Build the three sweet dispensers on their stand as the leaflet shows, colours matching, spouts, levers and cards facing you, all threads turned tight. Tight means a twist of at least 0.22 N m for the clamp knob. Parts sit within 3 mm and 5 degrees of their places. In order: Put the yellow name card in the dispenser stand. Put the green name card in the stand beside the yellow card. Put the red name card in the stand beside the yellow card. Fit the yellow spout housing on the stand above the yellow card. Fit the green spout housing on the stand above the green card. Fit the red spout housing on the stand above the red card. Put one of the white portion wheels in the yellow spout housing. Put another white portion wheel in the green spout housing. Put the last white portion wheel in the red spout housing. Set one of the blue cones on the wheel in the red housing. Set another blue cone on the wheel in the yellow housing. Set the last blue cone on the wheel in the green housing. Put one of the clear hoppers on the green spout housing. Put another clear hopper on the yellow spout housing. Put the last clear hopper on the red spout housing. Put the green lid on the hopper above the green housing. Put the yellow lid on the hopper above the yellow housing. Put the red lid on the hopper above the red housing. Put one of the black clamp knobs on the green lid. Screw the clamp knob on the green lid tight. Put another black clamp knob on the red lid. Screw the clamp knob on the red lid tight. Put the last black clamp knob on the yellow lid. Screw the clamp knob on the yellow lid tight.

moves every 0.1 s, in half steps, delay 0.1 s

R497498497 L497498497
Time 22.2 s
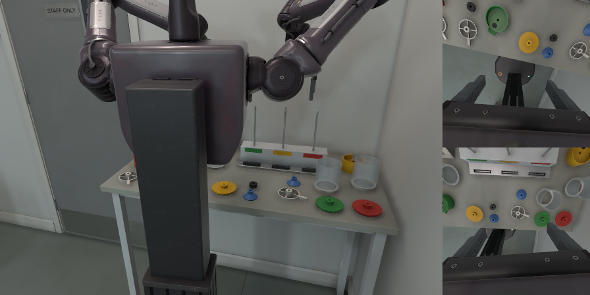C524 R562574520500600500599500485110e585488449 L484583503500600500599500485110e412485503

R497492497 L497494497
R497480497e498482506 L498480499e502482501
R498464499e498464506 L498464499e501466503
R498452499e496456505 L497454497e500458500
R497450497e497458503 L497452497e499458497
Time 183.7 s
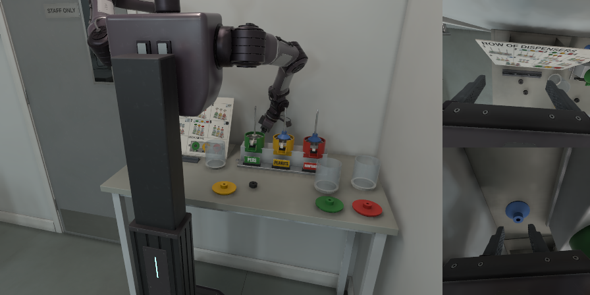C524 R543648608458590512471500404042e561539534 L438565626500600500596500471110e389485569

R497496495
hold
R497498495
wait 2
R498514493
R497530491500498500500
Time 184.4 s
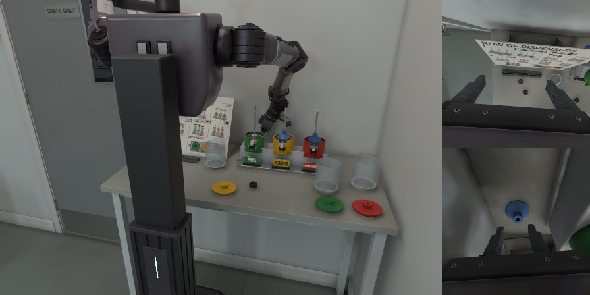C524 R543648608458590512471500404042e561539534 L438565626500600500596500471110e389485569

R496534492
R497530495503500499500
R497524495
R499516496
R499508496
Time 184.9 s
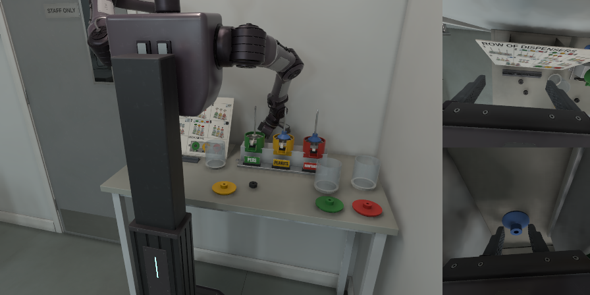C524 R542656607458590513472501404042e558545534 L438565626500600500596500471110e389485569

R499500496500500500500
hold
R499498496500500500460
R501496498500500500460
R499496497500500500460
hold
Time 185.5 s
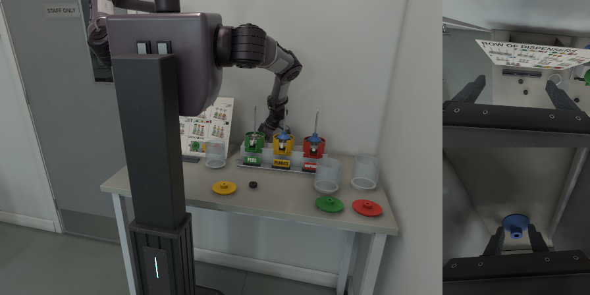C524 R543658607458590512472500404042e557547535 L438565626500600500596500471110e389485569

R499498496
R499498496500500500473
hold
hold
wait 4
R499480496
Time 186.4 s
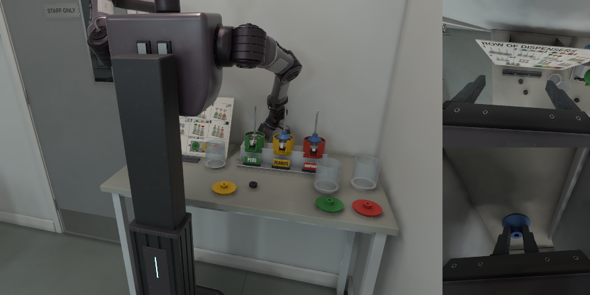C524 R543658607458590512472500404021e557547535 L438565626500600500596500471110e389485569

R499456496
R499428496500506500500
R499408491500512500500
R498396487500518500500
R497392484500522500500
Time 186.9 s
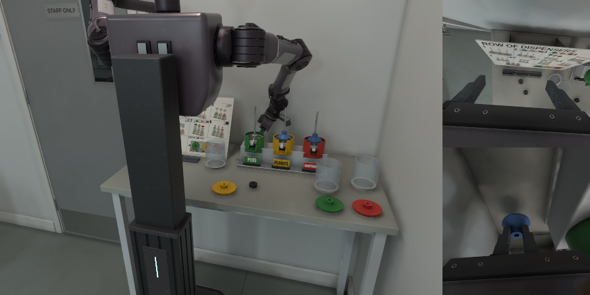C524 R543643606459590515468501405021e566535531 L438565626500600500596500471110e389485569

R495394477499522502500
R492396472499520502500
R492396468500522500500
R491398463498522499500
R489402456497522501500
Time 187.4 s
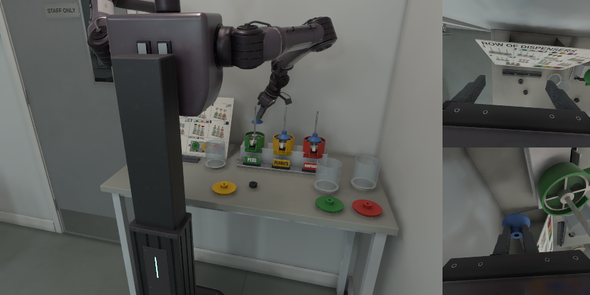C524 R541614600463590524448501415021e580518515 L438565626500600500596500471110e389485569

R487406451499522502500
R486412442500522500500
R486420436500520500500
R483440431500516500500
R484464434498510499500
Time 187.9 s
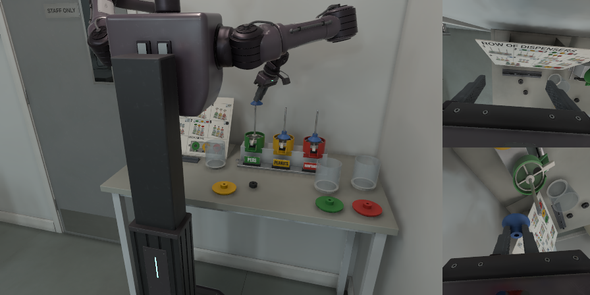C524 R538589586469590531431501428021e587511495 L438565626500600500596500471110e389485569

R488494454
R491514476
R495516490
hold
hold
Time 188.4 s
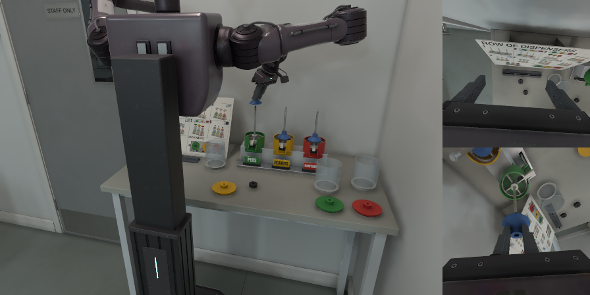C524 R536587575470590532428501431021e589512487 L438565626500600500596500471110e390485569

hold
R497496495
hold
R498502499
R500508500
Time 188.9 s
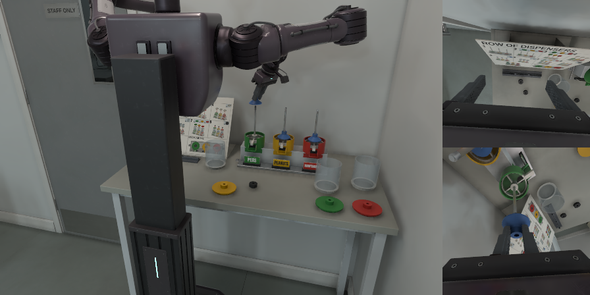C524 R535587575470590532428501431021e590512487 L438565626500600500596500471110e389485569

R500512500e499498508
R499514497e500496506
R499518497
R497520497
R497522497
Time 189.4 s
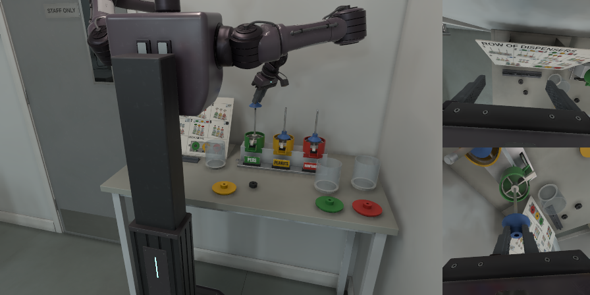C524 R536591575470590532428501431021e589512488 L438565626500600500596500471110e389485569

R499518497
R501512498
hold
hold
hold
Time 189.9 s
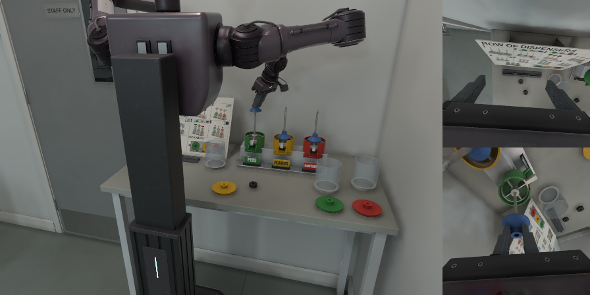C524 R536595575470590532428500431021e589514488 L438565626500600500596500471110e389485569

hold
R499520497
R499546497
R499568497
R499578497
R499576497e495520528
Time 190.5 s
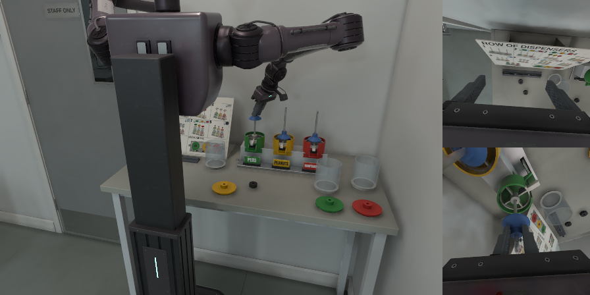C524 R536607575470590531428500431021e589517490 L438565626500600500596500471110e389485569

R499566497e496514526
R497548497
R497534495
R499524496
R499518497
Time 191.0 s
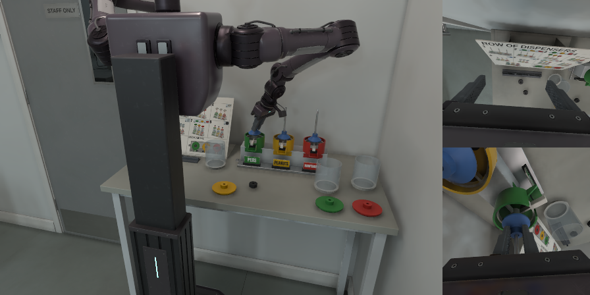C524 R536622575470590532428501431021e589521495 L438565626500600500596500471110e389485569

hold
hold
R499500497
hold
hold
hold
R499498497500500500516
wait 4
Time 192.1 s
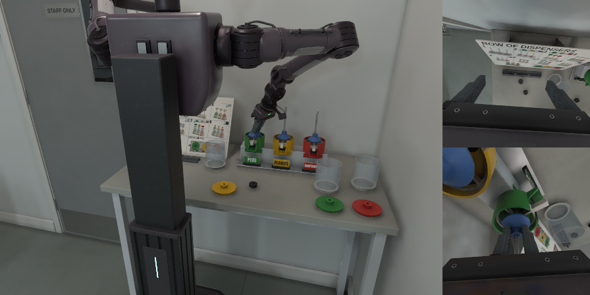C524 R536623575470590532428500431023e588522496 L438565626500600500596500471110e389485569

R499498497
R499494496
R506474489
R514448484500500500540
R518422477498498499540
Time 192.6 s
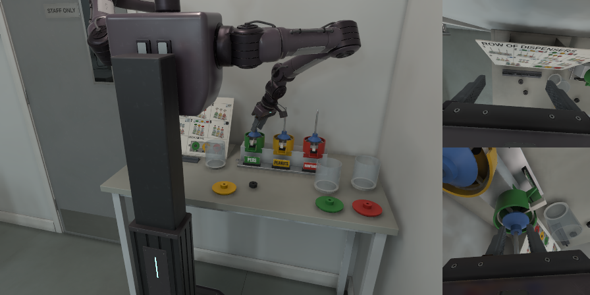C524 R537620574470590532428500431043e589522494 L438565626500600500596500471110e389485569

R521404475499496497540
R513396479494490494540
R498398487489484488531e493456515
R460420493488480485500e485448550
R423450497488480485500e472450583
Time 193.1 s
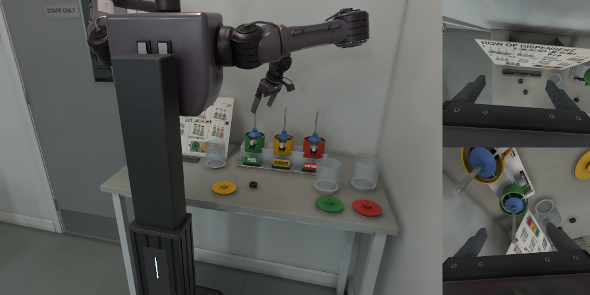C524 R539594569473593525435501424110e590514485 L438565626500600500596500471110e389485569

R403488499488480485500e464460602
R398520497488478485500e452470612
R403542495491478484500
R413558494491480484500
R423570495492480485500
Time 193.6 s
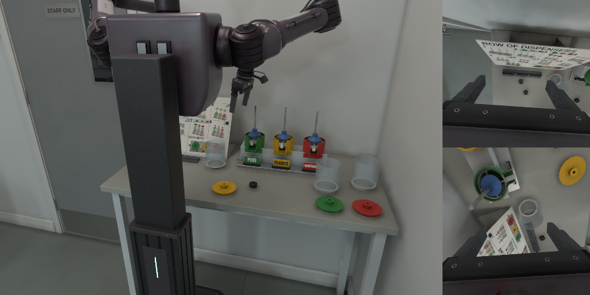C524 R514597569484598510451501413110e579504511 L438565626500600500596500471110e390485569

R430578495492480485500
R434582495494480485500
R440582497494480485500
R451578496496484488500
R461568497498490493500e435536542
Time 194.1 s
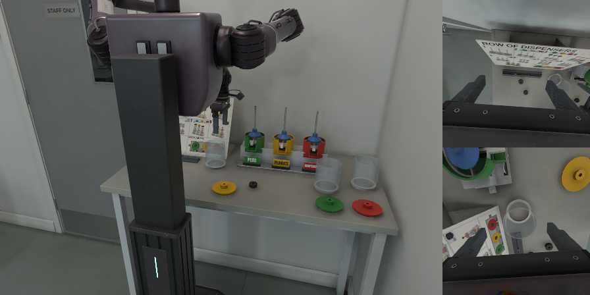C524 R495620568498600500469500405110e557512537 L438565626500600500596500471110e389485569

R475550498501496496500
R489534496
R497518495
hold
hold
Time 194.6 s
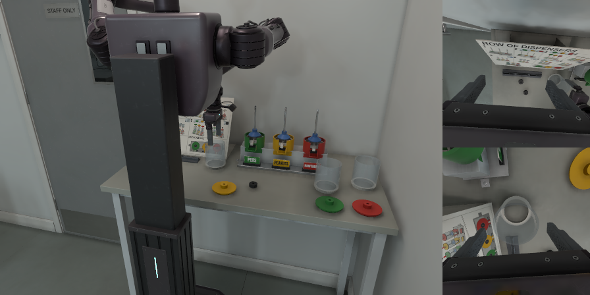C524 R490630568500600500472501404110e546519544 L438565626500600500596500471110e389485569

hold
R501522498
R503546497
R503550497
R501542496
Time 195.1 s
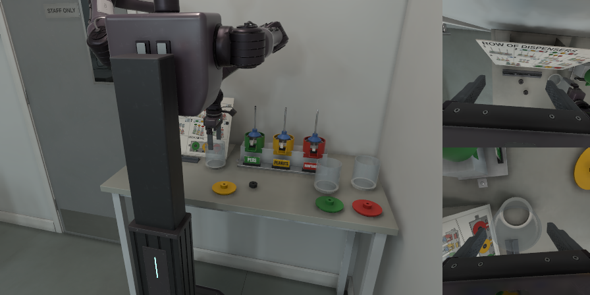C524 R490637568500600500472500404110e546523545 L438565626500600500596500471110e389485569

R501534496
R501524496
R501512496
hold
hold
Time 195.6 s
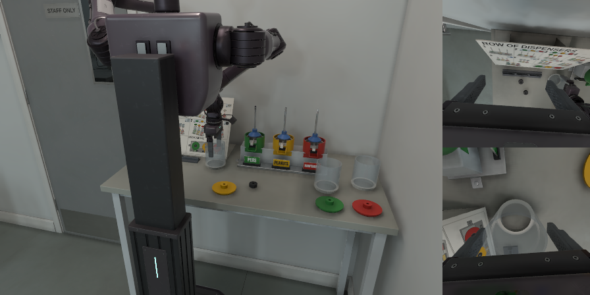C524 R490644568500600500472500404110e544528545 L438565626500600500596500471110e389485569

R503498499500500500495
hold
hold
R501498498500500500495
hold
R501498496500500500495
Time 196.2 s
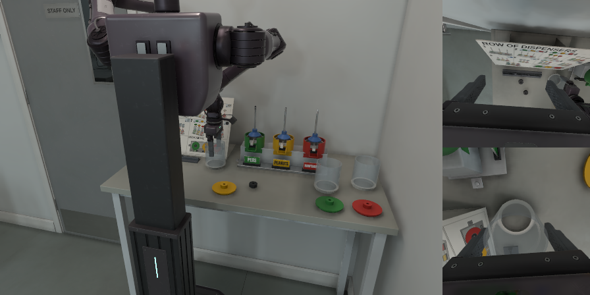C524 R490644568500600500472500404100e544528545 L438565626500600500596500471110e389485569

hold
R501498498500500500495
hold
R501500496501500503495
hold
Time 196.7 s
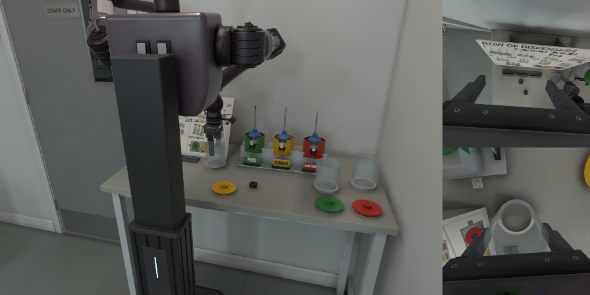C524 R490644568501600500472500404091e543528545 L438565626500600500596500471110e389485569

R501500496500500500500
hold
hold
R501480498
R501458498
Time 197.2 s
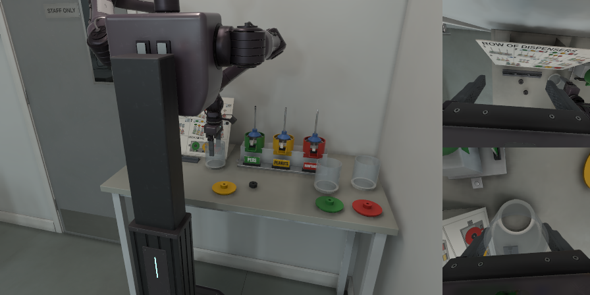C524 R490644568500600500472500404091e544528545 L438565626500600500596500471110e389485569

R503434497500506500500
R503414497500514500500
R507400498500524500500
R511396497500530500500
R517394499500532500500
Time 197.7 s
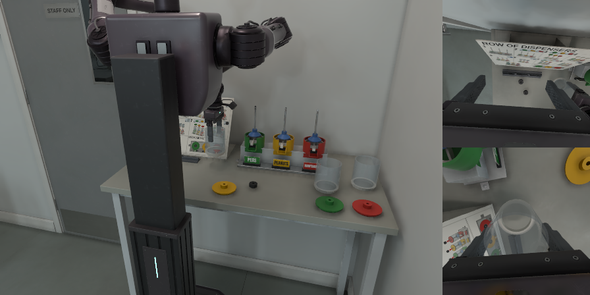C524 R491625568500600500462500408091e549517542 L438565626500600500596500471110e389485569

R523396501500534500500
R528400503500534500500e521432469
R537402504500532500500e518426464
R545404505500532500500e521430456
R553412505500534500500e520438452
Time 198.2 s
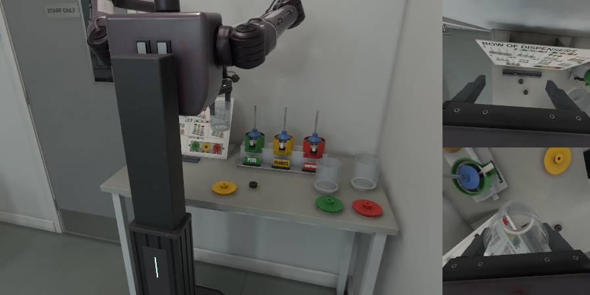C524 R498596570500600501434501425091e557500534 L438565626500600500596500471110e389485569

R563416508500534500500e517442449
R568422510500532500500e517450449
R578434512500532500500e515458450
R586448514500534500500e513468454
R592476514500534500500e520490467
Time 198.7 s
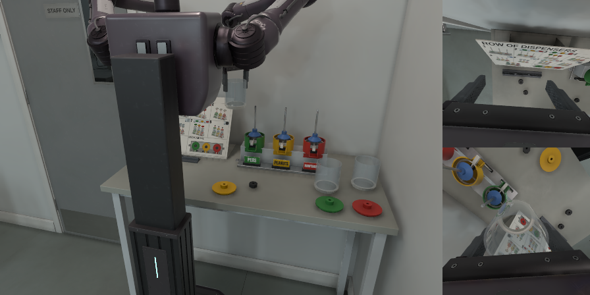C524 R516574573500600500414500449091e564484518 L438565626500600500596500471110e389485569

R589510513501532498500
R563552508501526498500
R530586504500520500500
R510600501500510500500
R499598497
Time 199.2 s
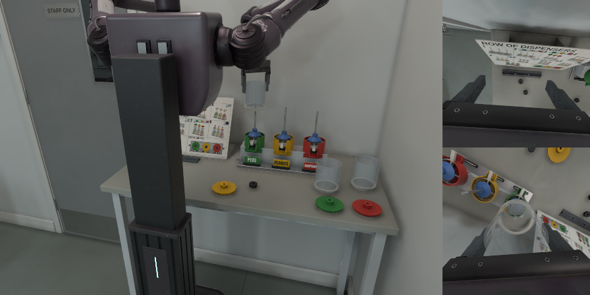C524 R535582576500600500403500475091e570489514 L438565626500600500596500471110e389485569

R496588494e504554531
R497574497e508562526
R499554497
R501536496500502500500
R499516497
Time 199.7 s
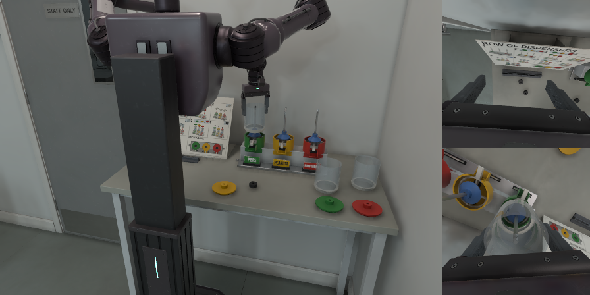C524 R535605576500600500403500476091e573503520 L438565626500600500596500471110e389485569

R499502497
R499496497
hold
hold
R501502498
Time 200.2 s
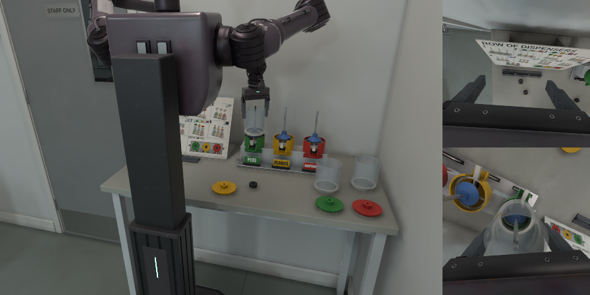C524 R535607576500600500403500477091e573504521 L438565626500600500596500471110e389485569

R501508498
R501514496
R501514496
R499508496
hold
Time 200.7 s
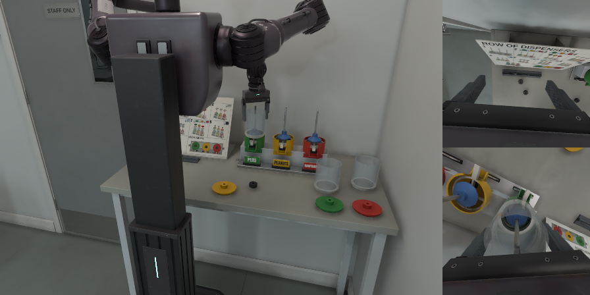C524 R535610576500600500403500477091e573505521 L438565626500600500596500471110e389485569

R499498497
hold
hold
R499502497
R497508497
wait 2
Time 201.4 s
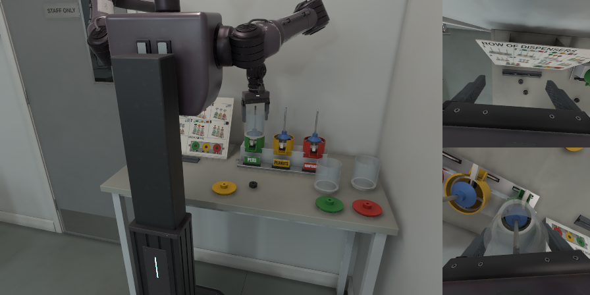C524 R535612576500600500403500477091e572506522 L438565626500600500596500471110e389485569

hold
hold
hold
R501498498500500500516
hold
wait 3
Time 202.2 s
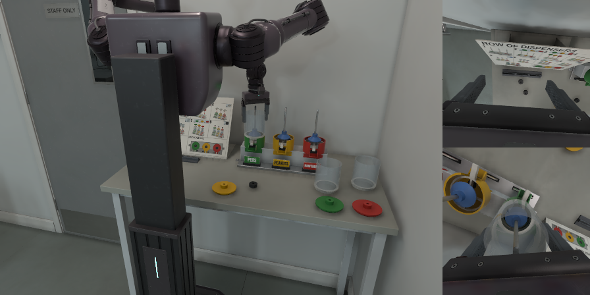C524 R535612576500600500403500477097e572506522 L438565626500600500596500471110e389485569

hold
R499494497
R499476497
R499452496
R501428490
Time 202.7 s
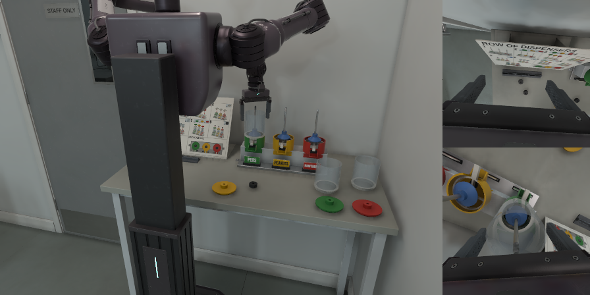C524 R535608576500600500403500477107e572505521 L438565626500600500596500471110e389485569

R504420480500502500503
R517448451500510500500
R528488423500516500500e537498439
R536518411500518500500
R541534417500520500500
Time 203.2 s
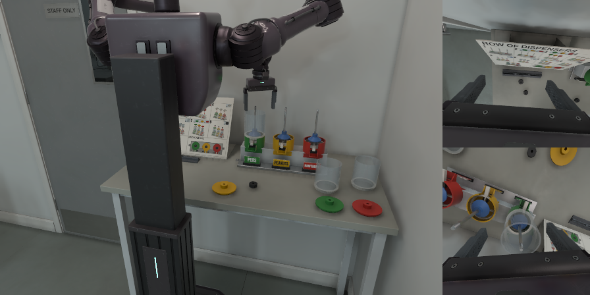C524 R539596564500600501401500485110e579500509 L438565626500600500596500471110e389485569

R552546433498522499500
R563552451498520499500
R570552473500520500500
R573550489500520500500e515540469
R568544500500516500500e510542482
